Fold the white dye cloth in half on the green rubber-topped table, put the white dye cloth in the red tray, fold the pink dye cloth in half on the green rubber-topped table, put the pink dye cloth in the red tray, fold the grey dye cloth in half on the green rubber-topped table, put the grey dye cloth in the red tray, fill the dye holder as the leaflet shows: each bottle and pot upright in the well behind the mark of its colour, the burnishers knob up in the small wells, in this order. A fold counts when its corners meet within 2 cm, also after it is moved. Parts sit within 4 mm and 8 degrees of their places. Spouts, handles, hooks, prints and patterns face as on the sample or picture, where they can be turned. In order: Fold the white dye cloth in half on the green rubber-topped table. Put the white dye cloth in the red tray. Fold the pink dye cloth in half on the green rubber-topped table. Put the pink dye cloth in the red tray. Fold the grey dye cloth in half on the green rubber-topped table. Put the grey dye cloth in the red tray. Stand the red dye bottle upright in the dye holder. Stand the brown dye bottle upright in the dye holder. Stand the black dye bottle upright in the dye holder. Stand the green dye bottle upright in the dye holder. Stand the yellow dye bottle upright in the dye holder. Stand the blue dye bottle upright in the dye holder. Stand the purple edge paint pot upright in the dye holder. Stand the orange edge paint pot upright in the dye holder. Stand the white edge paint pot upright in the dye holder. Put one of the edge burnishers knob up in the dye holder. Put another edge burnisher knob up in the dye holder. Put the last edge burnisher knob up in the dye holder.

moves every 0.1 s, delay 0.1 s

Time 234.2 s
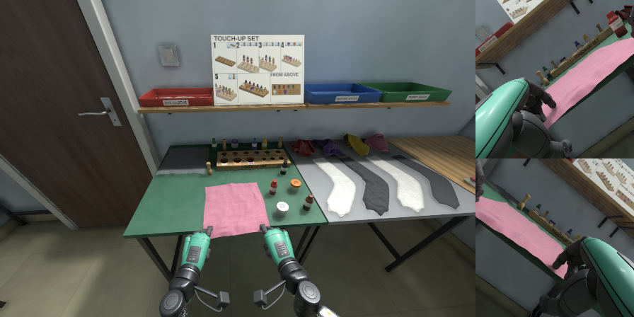C536 R521640326486578561482437576030t515516624i515578625m506544572r490540564l479539557e591598219 L473640323507578563491563423035t515488624i515419626m506457574r490460566l479461559e407600216 E500528

R496500508508500502500t500501500m500500501r500500501 L503501504507499499500t500499500i500502500
R496501507508499502500t500503500 L503500505507499500500t500494500i500507500m500500498r500500499l500500499
R497501507507499501500 L502500505507500500500t500496500i500505500m500500499r499500500l501500500
R498499506507499501500t500507500i500494500m500500499r500501499l500500499 L501499504507500499500t500496500i500505500
R499498505507499502500t500504500i500495500m500499500r500500501l500500501 L500499504507499499500t500496500m500500501
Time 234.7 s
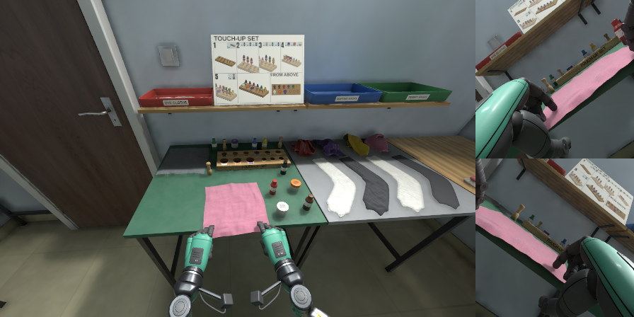C536 R519640330483568571483427566029t515516624i515578625m506544574r490540566l479539559e587601220 L474640326508569572492572431028t515483624i515425625m506456573r490460566l479461559e410602217 E500528

R500497504506499502500t500504500r500500501 L500497504507499499500i500504500
R501497504505499502500t500499500m500500501r500500501 L500497504506499500500t500496500r501500500
R501496504505499502500t500504500i500496500m500500499r500500499l501500499 L499496503505500500500t500496500i500504500
R501497503505500501500t500501500i500499500m500501500r499500500l501500500 L499497502504500499500t500499500i500501500
R501497502504500501500i500499500r499500500 L499497502504499499500t500496499i500506499m500500499r500500499l500500499
